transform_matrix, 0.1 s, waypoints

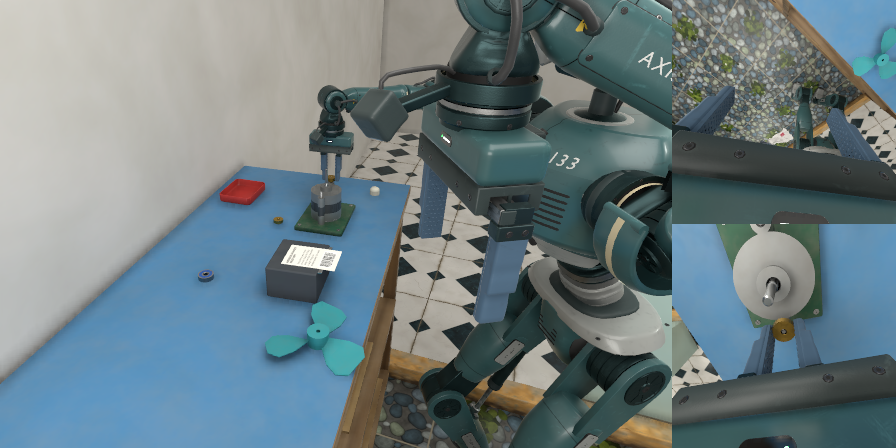R 386 -503 109, 0 0 -100, 92 -40 0, 24. L 442 370 415, 0 0 -100, 0 -100 0, 110. Base. Camera 605 673 635, -17 -85 -49, -98 19 1
right matrix: 0.402 0.916 0.003 0.386 0.916 -0.402 -0.001 -0.503 0.001 0.003 -1.000 0.109; gripper: 0.024
left matrix: 1.000 -0.001 0.005 0.442 -0.001 -1.000 0.000 0.370 0.005 0.000 -1.000 0.415; gripper: 0.110
base: 0.000 0.000 0.000

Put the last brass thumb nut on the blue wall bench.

right matrix: 0.099 0.995 0.004 0.385 0.995 -0.099 0.001 -0.503 0.001 0.004 -1.000 0.109; gripper: 0.000
left matrix: 1.000 0.000 0.000 0.442 0.000 -1.000 0.000 0.370 0.000 0.000 -1.000 0.416
